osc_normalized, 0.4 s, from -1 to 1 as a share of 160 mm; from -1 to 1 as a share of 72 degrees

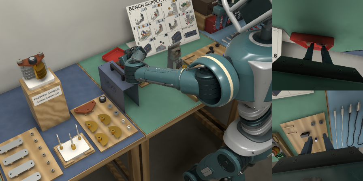R 494 -333 157, 0 0 -100, 0 -100 0, 35. L 713 172 22, 77 1 -64, 0 100 1, 26. Base. Camera -459 839 1001, 63 -40 -67, -57 -82 -4

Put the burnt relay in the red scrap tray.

[0.000, 0.000, 0.000, 0.000, 0.000, 0.000, 0.36, -0.039, 0.011, 0.075, -0.006, 0.005, 0.000, 0.53, 0.000, 0.000, 0.000]
